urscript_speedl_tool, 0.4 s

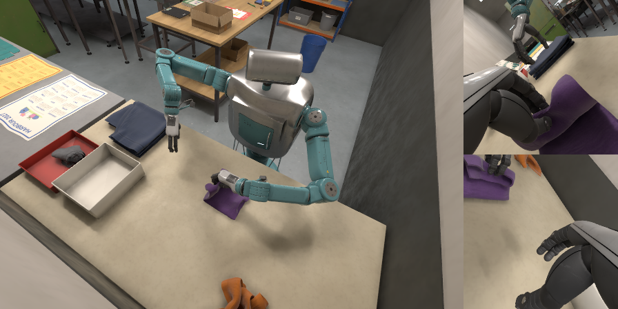R -199 771 654, 0 100 -4, -2 -4 -100, 67, tips 15 6 124, 22 88 125, 4 88 126. L 9 807 469, -32 92 20, 78 38 -50, 6, tips 14 -41 121, 21 -61 125, 5 -62 125. Base. Camera 1684, 6 79 61, 100 -7 0

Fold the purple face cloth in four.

speedl(in_tool([0.000, 0.000, 0.000, 0.00, 0.00, 0.00]), a=5) # right
rq_move(75) # right
set_thumb([0.000, 0.000, 0.000]) # right
set_index([0.000, 0.000, 0.000]) # right
set_middle([0.000, 0.000, 0.000]) # right
speedl(in_tool([0.001, 0.076, -0.007, 0.30, 0.00, 0.00]), a=5) # left
rq_move(255) # left
set_thumb([0.000, 0.000, 0.000]) # left
set_index([0.000, 0.000, 0.000]) # left
set_middle([0.000, 0.000, 0.000]) # left
set_base([0.000, 0.000, 0.000])
